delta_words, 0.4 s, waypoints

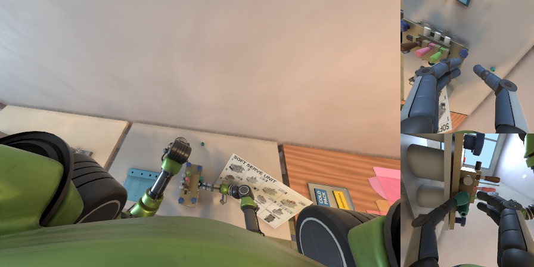R 28 850 141, -99 -3 17, -2 -97 -26, 38, tips 0 -30 146, 12 25 147, -12 25 146. L -93 705 274, 0 100 1, -18 -1 98, 22, tips 0 20 146, 12 -19 146, -12 -19 147. Base. Camera 975, 0 86 51, 100 0 0

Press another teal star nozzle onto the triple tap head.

R right 1 up 11 near 3 tipaway 0 close 14t500503500i500500500m500500500 L right 0 tipaway 0t500500500i500500500m500500500 B500500500
